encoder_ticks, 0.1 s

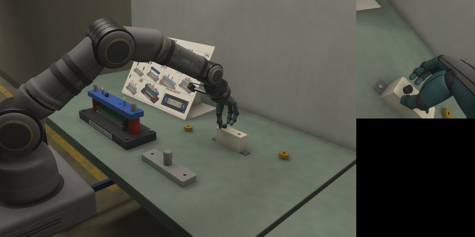R joints 22 44 19 75 -13 26 -4, 653 -63 72, 0 -1 -100, 100 3 0, 31, tips 13 17 105, 20 61 106, 5 61 105. Torso joints 544. Base. Camera -82 -692 500, 59 70 -40, 77 -64 2
2294,2554,2268,2896,1904,2349,2002,31,13,17,105,20,61,106,5,61,105,544,0,0,2048

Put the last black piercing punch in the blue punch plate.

2293,2556,2267,2897,1903,2345,2003,31,13,17,105,20,61,106,5,61,105,544,0,0,2048
